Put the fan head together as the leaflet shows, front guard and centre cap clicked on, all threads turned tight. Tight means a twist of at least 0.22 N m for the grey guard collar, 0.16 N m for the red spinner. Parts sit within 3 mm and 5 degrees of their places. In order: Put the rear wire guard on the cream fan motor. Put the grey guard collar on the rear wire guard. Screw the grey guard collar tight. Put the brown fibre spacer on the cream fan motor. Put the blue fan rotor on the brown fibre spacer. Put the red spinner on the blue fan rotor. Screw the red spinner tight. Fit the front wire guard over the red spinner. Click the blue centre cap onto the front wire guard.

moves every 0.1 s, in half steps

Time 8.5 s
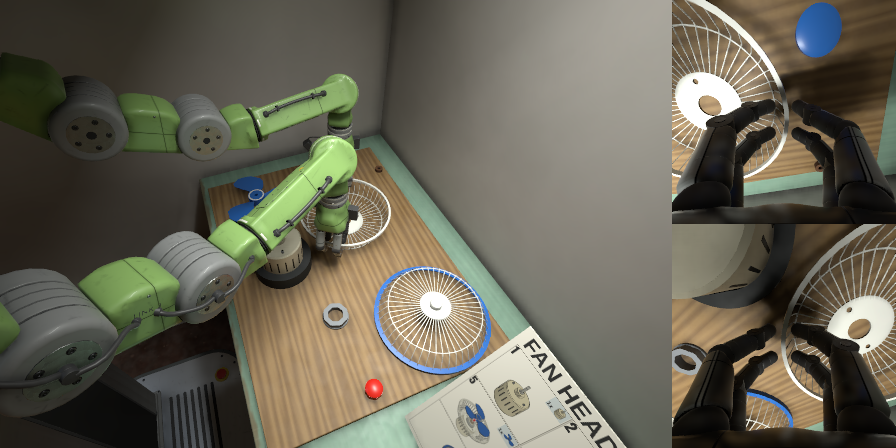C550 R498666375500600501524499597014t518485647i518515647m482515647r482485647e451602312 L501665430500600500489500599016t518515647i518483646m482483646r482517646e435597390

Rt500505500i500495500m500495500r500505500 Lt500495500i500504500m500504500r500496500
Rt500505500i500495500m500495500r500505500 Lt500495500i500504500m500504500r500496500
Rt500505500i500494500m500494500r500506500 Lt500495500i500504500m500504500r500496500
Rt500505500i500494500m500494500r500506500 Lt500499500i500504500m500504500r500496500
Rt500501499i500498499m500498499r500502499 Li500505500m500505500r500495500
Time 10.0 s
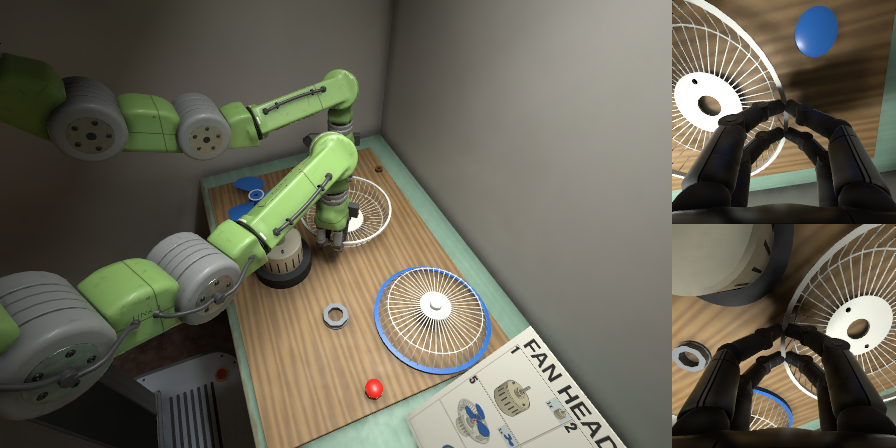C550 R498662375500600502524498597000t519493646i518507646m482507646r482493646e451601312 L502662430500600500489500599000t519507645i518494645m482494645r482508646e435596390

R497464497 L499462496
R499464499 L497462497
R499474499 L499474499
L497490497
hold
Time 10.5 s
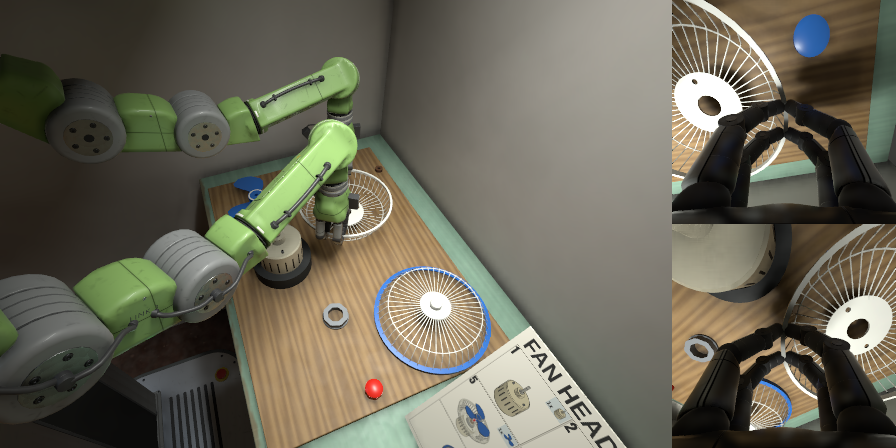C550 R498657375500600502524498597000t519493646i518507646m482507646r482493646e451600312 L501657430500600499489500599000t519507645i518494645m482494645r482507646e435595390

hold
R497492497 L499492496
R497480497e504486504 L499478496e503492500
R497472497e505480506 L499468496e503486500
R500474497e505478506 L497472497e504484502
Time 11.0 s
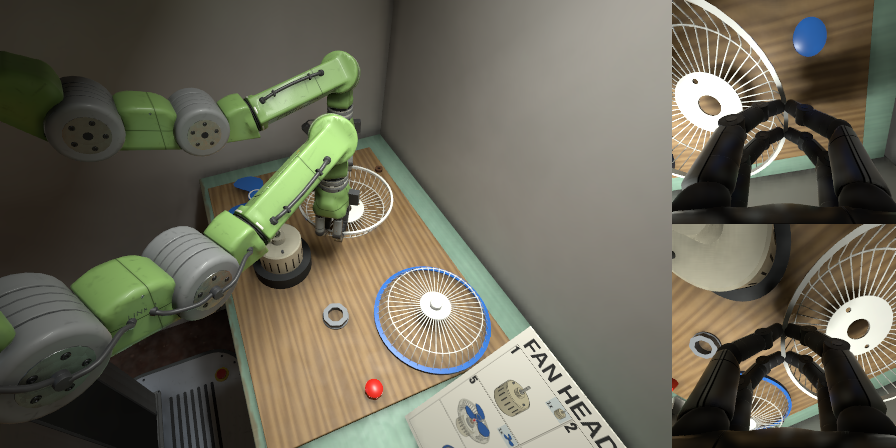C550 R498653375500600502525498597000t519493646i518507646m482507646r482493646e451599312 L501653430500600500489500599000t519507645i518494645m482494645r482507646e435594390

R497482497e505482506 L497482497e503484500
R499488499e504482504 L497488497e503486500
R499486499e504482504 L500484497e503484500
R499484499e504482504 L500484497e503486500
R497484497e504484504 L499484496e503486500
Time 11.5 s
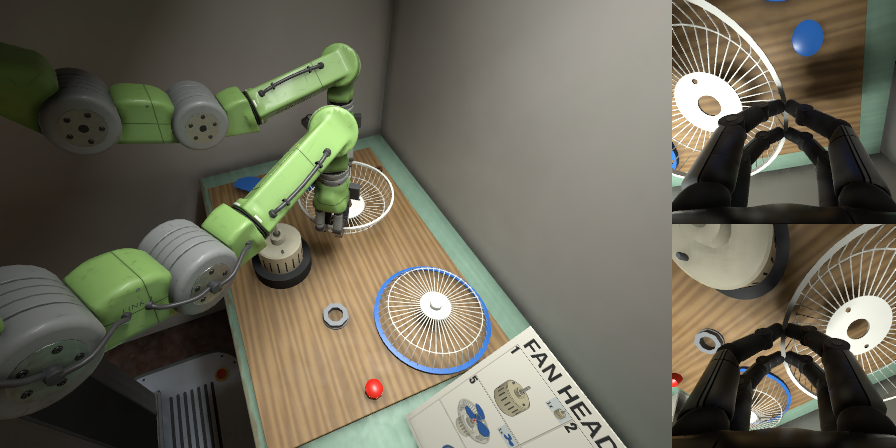C550 R498650375500600502524499597000t519493646i518507646m482507646r482493646e451595312 L502650430500600499489501599000t519507646i518494645m482494645r482508646e435590390

R497488497e504484504 L496486496e501488501
R497488497e504482504 L497484497e501486501
R497486497e504482504 L497486497e503486500
R497484497e504482504 L499484496e503484500
R499486496e504482504 L499484496e503484500
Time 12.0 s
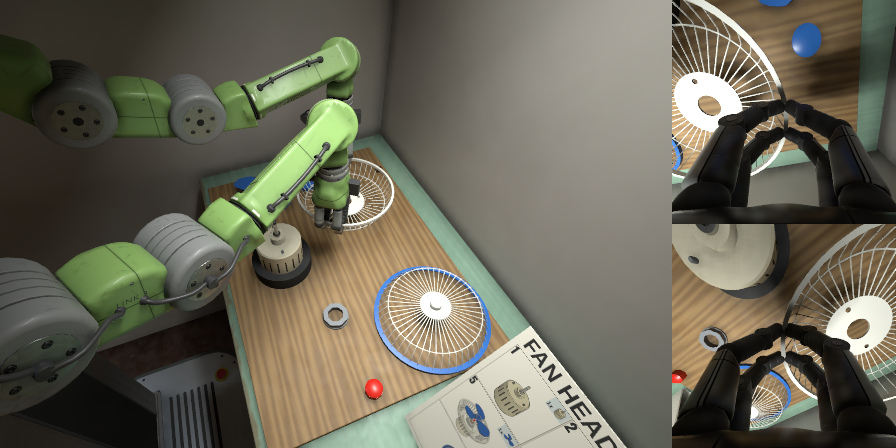C550 R498647375500600501524499597000t519493646i518507646m482507646r482493646e451592312 L501647430500600499489501599000t519507645i518494645m482494645r482507646e435587390

R500484497e504480504 L500482497e503484500
R499484499t498530480i501457465m501458467r501541468e504480504 L499482496e503486500
R497486497e504482504 L497484497e503486500
R497486497e504482504 L497484497e501484501
R497486497e504482504 L497484497e503484500
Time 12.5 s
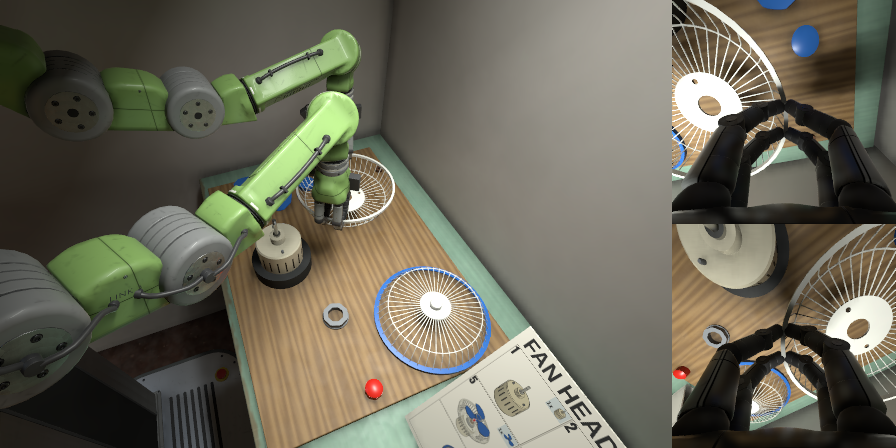C550 R498644375500600502524499597000t518493646i518507646m482507646r482493646e451589312 L501644430500600499489501599000t519507645i518494645m482494645r482507646e435584390

R499484499e504482504 L499484496e503484500
R497488497e504484504 L499488496e503486500
Re504484504 Lt499469479i500541468e503488500
Re504486504 Le503490500
hold
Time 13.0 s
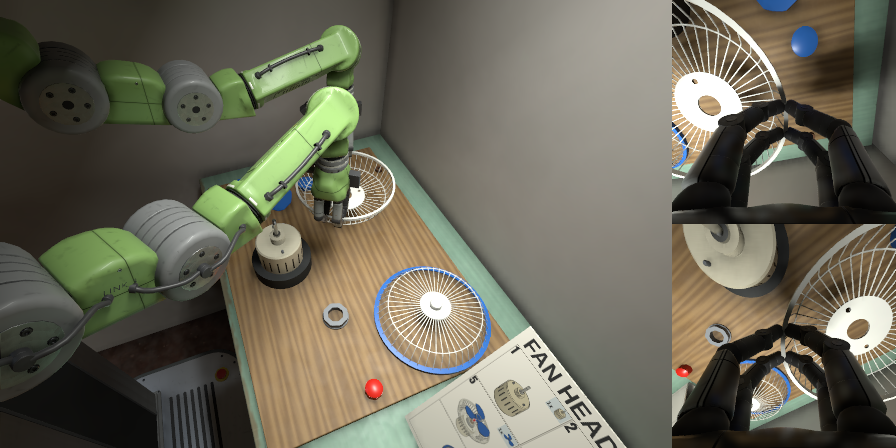C550 R498642375500600501524499597000t518493646i518507646m482507646r482493646e451586312 L501642430500600499489501599000t518507646i518494645m482494645r482507646e435581390

R500498497e504492504 Le503496500
hold
hold
R509486495497488500500 L487484495503488500500
R520472492499474499500 L473470492501476501500
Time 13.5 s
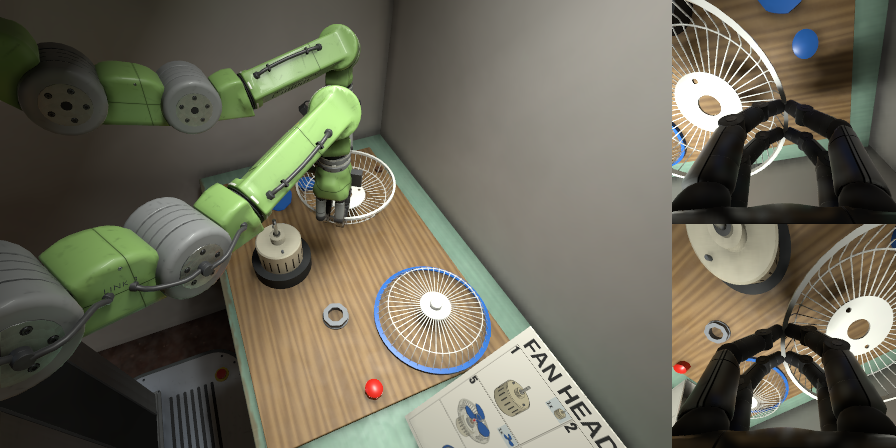C550 R499640375500600501519499598000t518493646i518507646m482507646r482493646e452585312 L500640430500600500484500599000t518507646i518494645m482494645r482507646e434581389

R533456491499460499500 L458456484500462500500
R539450489499452499500 L447448475500452500500
R539446489499448499500 L440448468501446501500
R533452488497448500500 L441452460501448501500
R526458490497450500500 L442458456500452503500
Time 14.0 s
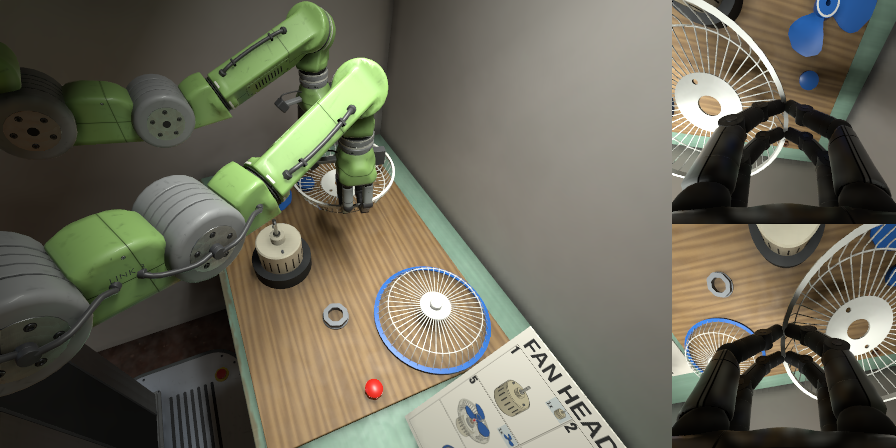C550 R508630373499600501482498598000t518493646i518507646m482507646r482493646e458577313 L488630424501600500449500586000t518507645i518494645m482494645r482508646e423584384

R519464491499454499500 L441464451500454503500
R512470489499456499500 L440470444500454503500
R506474486497456497500 L439474437499454501500
R496480481497456497500 L433480428499456501500
R485486478499456499500 L428486420500456503500
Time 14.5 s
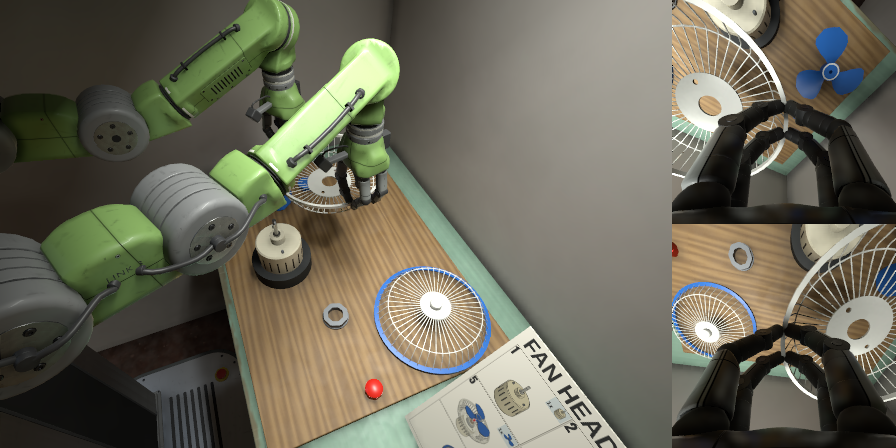C550 R510623370499600501442499581000t518493646i518507646m482507646r482493646e459573313 L471623408501600500418501557000t518507645i518494645m482494645r482508646e408583373

R477492475499456499500 L424492412500456503500
R474496475499458499500e489506491 L425494408500456503500e421494448
R470498476499458499500e492506494 L428498408498458504500e424504453
R468498478500458497500 L431498408498458504500e426510459
R464500479500458497500t501530480i500457464m500459468r500541469e482512487 L434500409497458503500e426510465
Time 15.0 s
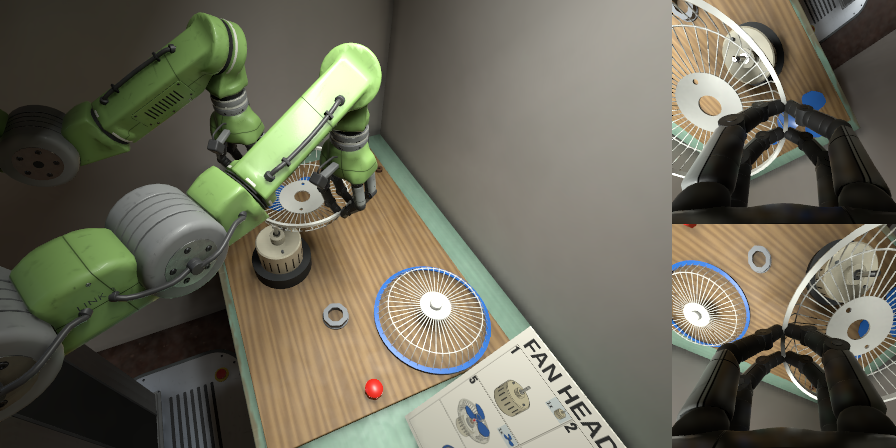C550 R503622364499600501416499554000t518493646i518508646m482507646r482493646e454575308 L453622386501600501403501522000t518507645i518494645m482494645r482507646e386584360

R462500480499460499500e486510491 L435498407499458501500e425504472
R462498483499462499500 L442498412499460501500
R464500485500464497500 L449500419498464504500t500469478i500540469m500541468e442496491
R471504489500472497500 L463504439498472504500
R479512492499482499500 L475512458497482503500
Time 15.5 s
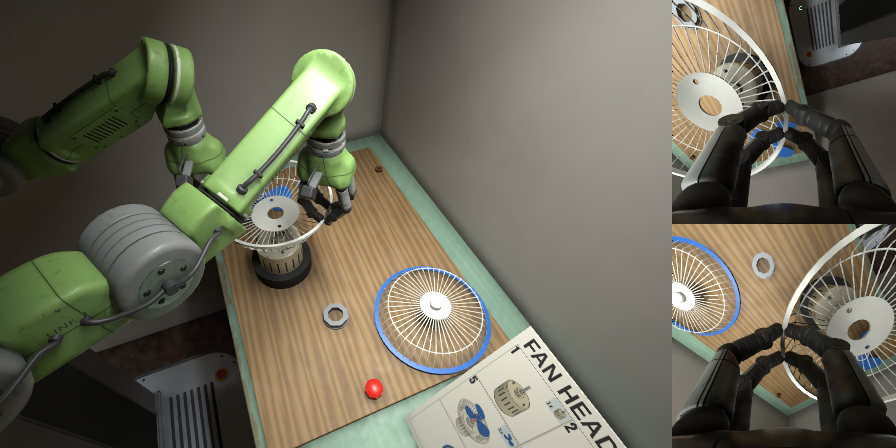C550 R495622361499600501404499528000t519493646i518507646m482507646r482493646e448578303 L441622367501600501400501493000t519507645i518494645m482494645r482507646e369585355

R490524495500490497500e489500491 L488524478499490501500
R494538497 L493538490499494501500
R499544499 L497544494
R497542497 L497542497
R500526497 L497524497
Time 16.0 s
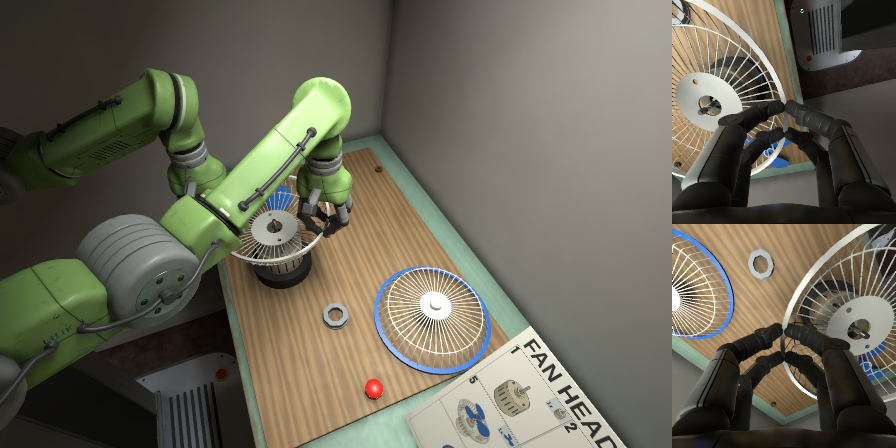C550 R494632361499600500403499525000t519493646i518507646m482507646r482493646e446581302 L440632365500600500401500490000t519507645i518494645m482494645r482507646e366590355

L497508497
hold
hold
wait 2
R500508497500500497500 L500508500
R500518497 L500518500
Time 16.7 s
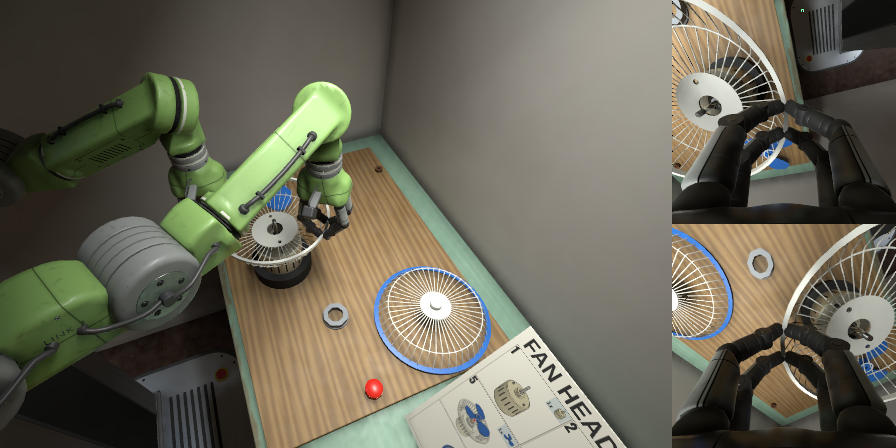C550 R494633361499600500403499525000t519493646i518507646m482507646r482493646e446582302 L440633365501600500401501490000t519507645i518494645m482494645r482507646e366591355

R500522497 L500522500500502503500
R499518496 L497518500
R499516496 L499516499500500500500
R497516497 L497516497500498500500
R499516499 L497516497
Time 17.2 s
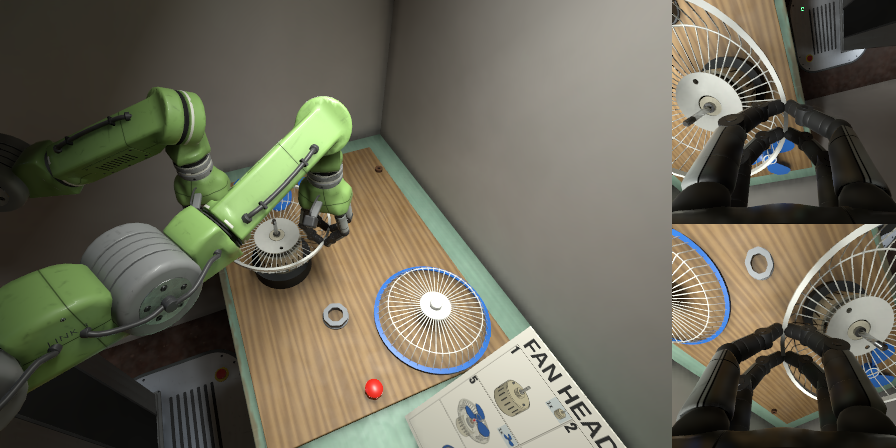C550 R495638361499600500403499525000t519493646i518507646m482507646r482493646e446584301 L440638365501600500400501491000t519507645i518494645m482494645r482507646e365593355

R499518499 L497516497e503514500
R500516497 L499516499
R500514497 L499516499
R499508496
Rt498530480i501457464m501459468r501541468
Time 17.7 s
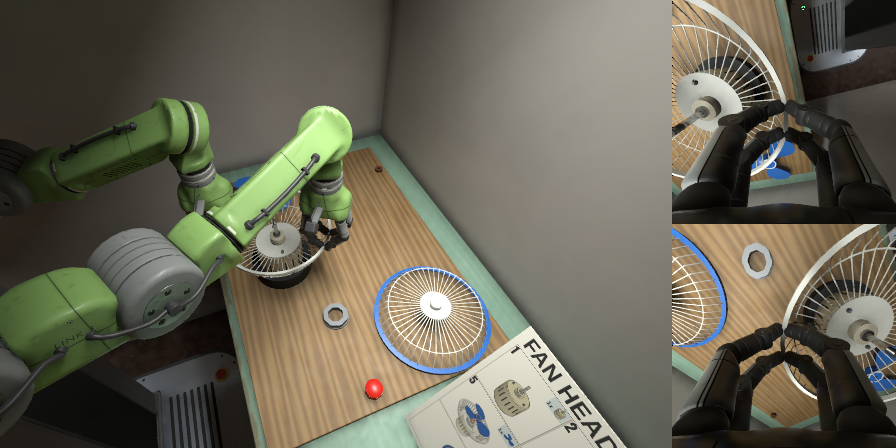C550 R495642361499600500403499525000t519493646i518507646m482507646r482493646e446587301 L440642365500600500400500490000t519507645i518494645m482494645r482507646e365596355

Lm500540469
hold
Rt499524486i501465475m501467478r501533478 L497502497t500475485i500532479m500532479r500466478
R499500499t500509496i500486493m500488494r500513494 L497500497t500491496i500512495m500512495r500487495
R499498499t501500500i500501500m500501500r500499500 L497498497t500501500i500499500m500499500r500501500
Rt501499500r500499500 L499498499t500501500m500499500
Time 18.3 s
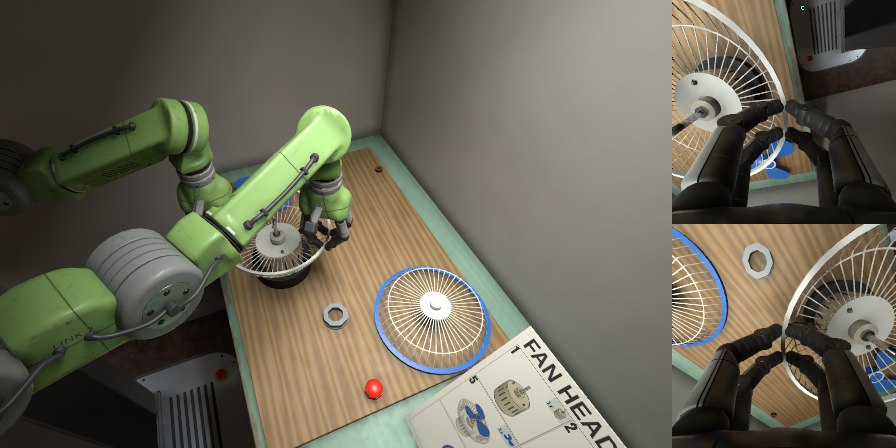C550 R495642361500600500403499525000t518492646i518508646m482508646r482492646e446587301 L440642365500600500400500490000t519508646i518492646m482493646r482508647e365596355

Rt500498500i500502500m500501500r500498500 L499498499t500502499i500499499m500499499r500502499
R497498497t500498500i500502500m500501500r500498500 Lt500502499i500499499m500498499r500502499
R499494496t500494500i500506500m500506500r500494500 L499494499t500506500i500494500m500494500r500506500
R499476496t500489500i500511500m500512500r500489500 L499474499t500511501i500487501m500488501r500510501
R500458497500498500500t500491500m500510500 L501454499t500504501i500494501m500495501r500504501
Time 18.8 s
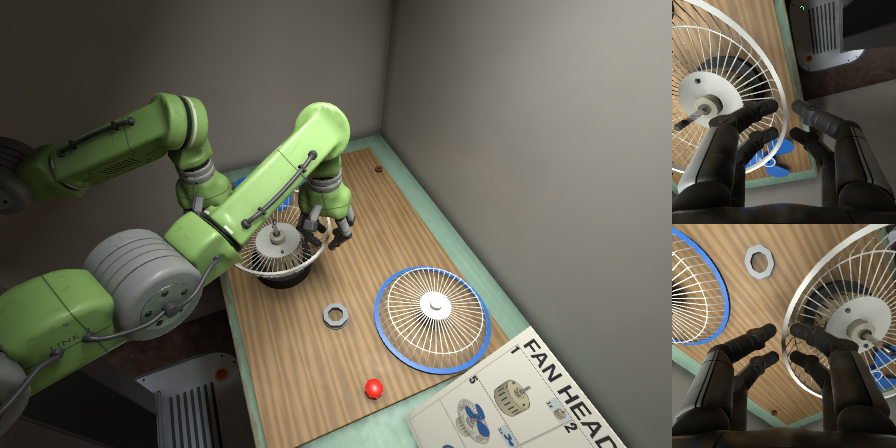C550 R495639360500600501403500525018t519482646i518517646m482517647r482484646e446586301 L440638365500600500400500490019t519517646i518483646m482484646r482517646e366595355

R505454490500486500500 L513450499t500506501i500493501m500492501r500507501
R512466481500470500500 L528456504t500509500i500491500m500490500r500510500
R522482465500446500500t500494500i500506500m500506500r500493500 L555462515t500515500i500485500m500485500r500515500
R530498453500424500500t500488500i500511500m500511500r500488500 L577466527m500488500
R532514443500408500500t500485500i500515500m500515500r500485500 L586470548
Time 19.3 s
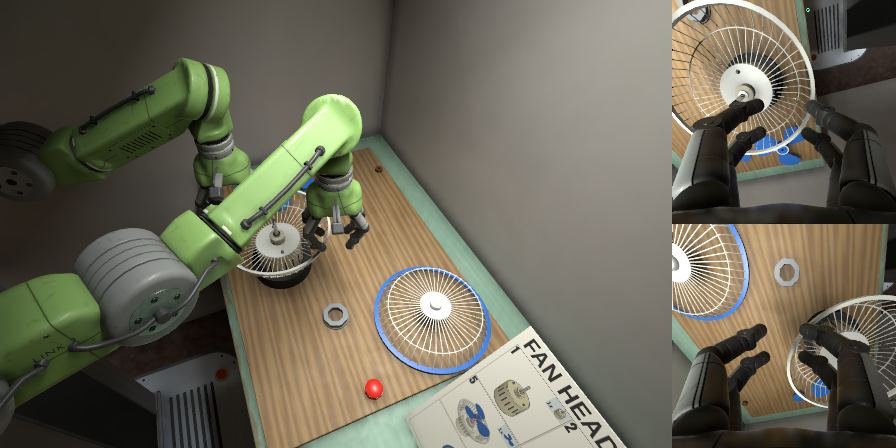C550 R500634353500600501402500481040t519471646i518528647m482527647r482472647e447583298 L452628369499600500400499490047t519532646i518469647m482469647r482531647e378589357

R526528440500400500500m500512500 L582472571r500503500
R515546440499398499500e490504466 L569474597
R502562441499400499500r500497500e483512464 L554478617
R488580446499408499500e474522464 L535484629
R479594451499416499500 L519490632
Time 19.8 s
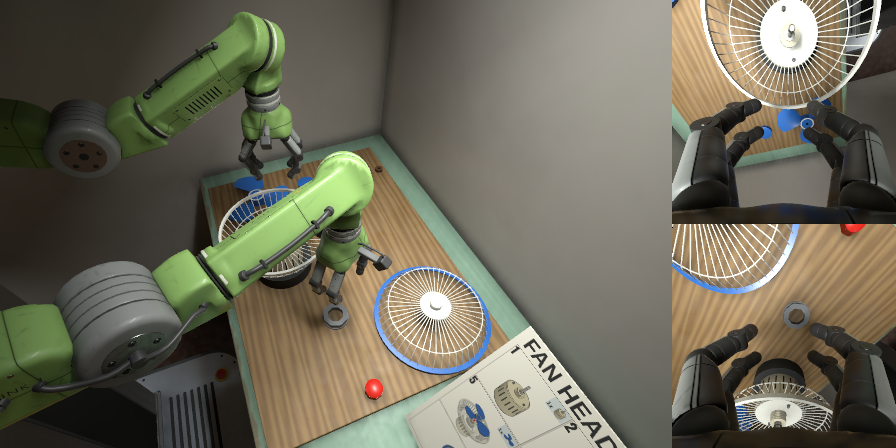C550 R501649338500600500450500413057t519464646i518536646m482537647r482463647e444585289 L468623396499600499400499490050t519533646i518467647m482468647r482532647e400585365

R479582462501432499500 L505496635
R483560472501452499500 L495502630
R491532484500474500500 L486508611
R496512493 L483514587
L487520553
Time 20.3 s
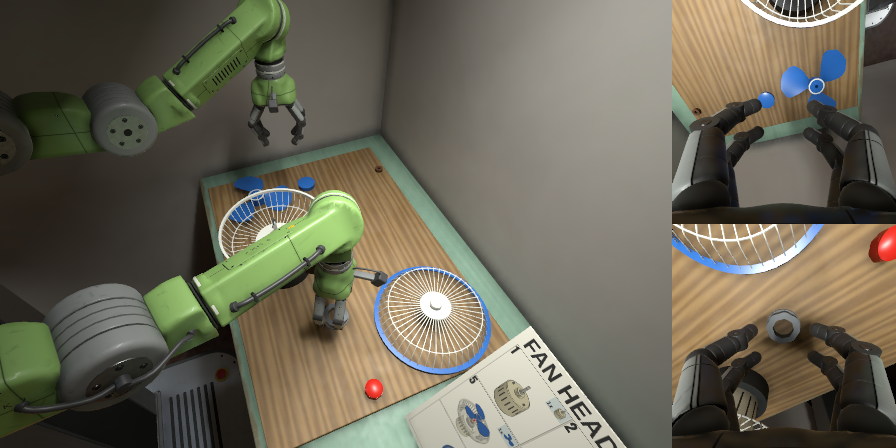C550 R499660334500600500478500402057t519464646i518536646m482537647r482463647e440590285 L466625425499600499400499490050t519533646i518467647m482468647r482533647e408585378

L495522524
L497516506
hold
hold
hold
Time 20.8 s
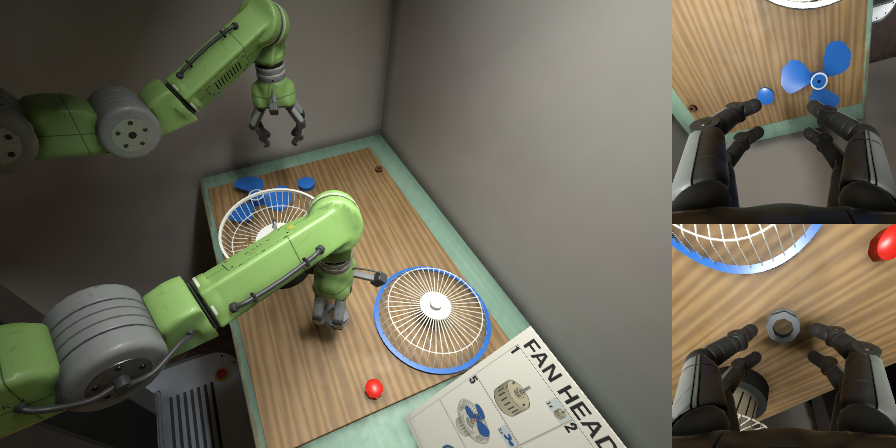C550 R499660334500600500478500402057t519464646i518536646m482537647r482463647e440590285 L466628426500600500400500490050t519533646i518467647m482468647r482533647e408587380

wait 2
L499500499
R500500500
L499500499
hold
R499498499
